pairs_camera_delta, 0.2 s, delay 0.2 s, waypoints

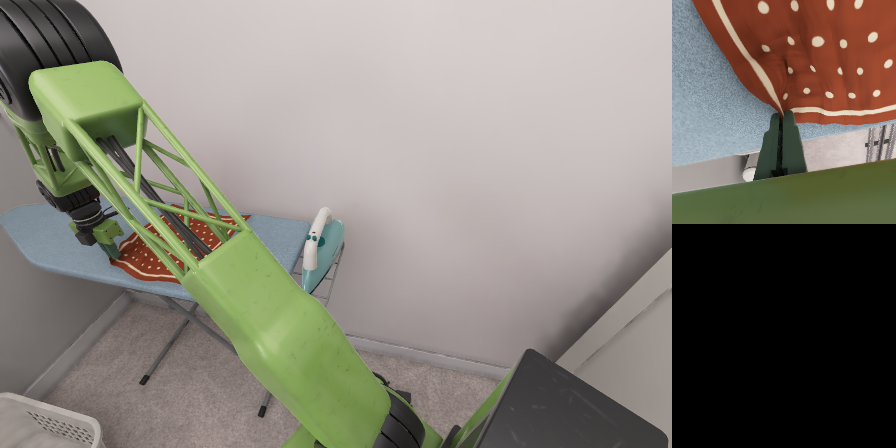R -650 101 855, -1 77 64, 97 16 -18, 2. Base. Camera 1512, 0 -78 -63

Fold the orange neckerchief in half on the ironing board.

position x=+27 y=-29 z=-6 rotation rx=-0.3 ry=-0.1 rz=-0.4 grip=-2 | base forward=+0 left=+0 turn_left=+0.0
